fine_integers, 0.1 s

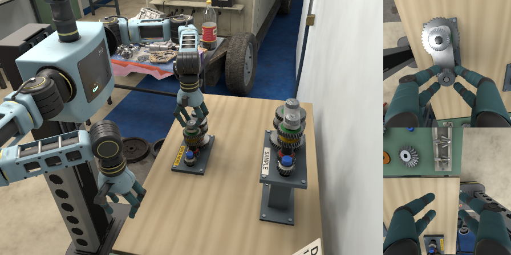R 322 -384 166, 0 0 -100, -100 5 0, 43, tips 19 -30 131, 19 29 131, -19 30 131, -19 -30 131. L 426 -3 169, 0 0 -100, 98 -22 0, 24, tips 18 21 130, 19 -20 131, -19 -21 131, -19 20 131. Base. Camera 633 -892 828, -18 78 -60, 98 19 -5
32169,-38425,16600,-21676,22717,65,4306,1861,-2979,13111,1857,2947,13084,-1857,2976,13064,-1857,-3045,13074,42553,-267,16897,-24521,-19631,2,2441,1831,2054,13049,1857,-2007,13116,-1857,-2071,13080,-1857,2049,13093,0,0,0

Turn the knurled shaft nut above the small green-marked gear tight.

32183,-38451,16618,-21670,22709,44,4307,1861,-2999,13114,1857,2982,13089,-1857,2957,13066,-1857,-3092,13115,42575,-317,16938,-16902,-26460,-1,2452,1826,2047,13051,1857,-2014,13150,-1857,-2051,13079,-1857,2039,13098,6,0,-1
